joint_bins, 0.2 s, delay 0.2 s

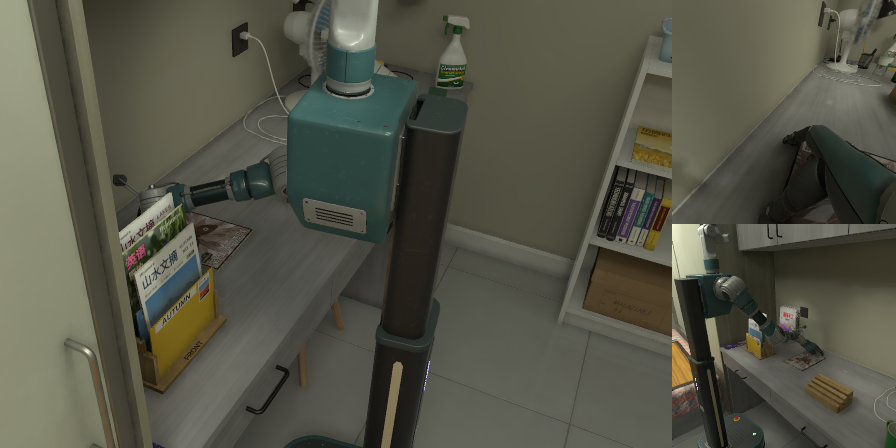R joints 29 21 -41 61 -17 -73 139, 634 -283 764, 54 -6 -84, -3 -100 5, 96, tips 15 -12 123, 24 103 125, 8 109 125, -10 40 66, -21 39 59. Torso joints 786. Base. Camera -188 965 1808, 20 -79 -58, -96 -28 6

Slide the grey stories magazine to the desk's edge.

115 132 130 148 124 113 135 255 128 128 128 128 128 128 127 127 128 128 128 128 128 128 128 128 128 128 128
